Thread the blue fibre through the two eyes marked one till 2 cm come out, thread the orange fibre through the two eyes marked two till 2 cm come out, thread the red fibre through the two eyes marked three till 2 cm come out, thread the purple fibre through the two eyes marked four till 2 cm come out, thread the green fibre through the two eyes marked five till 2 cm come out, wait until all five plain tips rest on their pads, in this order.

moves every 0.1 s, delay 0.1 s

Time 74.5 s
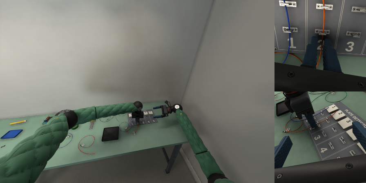C531 R540655415407534513514500599110e612669287 L501683411499600506600501501012e396599343

R501488502500500498500
R501476506500500497500
R497463510500500495500
R490457510499500493500e502482535
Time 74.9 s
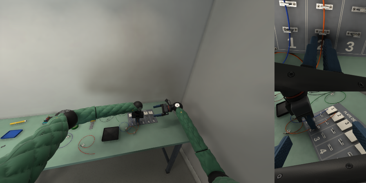C531 R540650417408536513514500599110e614667290 L501683411499600506600501501012e396599343

R481454509499501492500e497481538
R474459507499501492500e493482537
R475467504500500494500
R480476502500500496500
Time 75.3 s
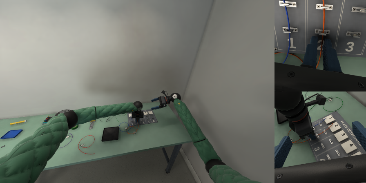C531 R533633421412546513515500599110e615660303 L501683411499600506600501501012e396599342

R490488500500500498500
R497494499500500499500
hold
hold
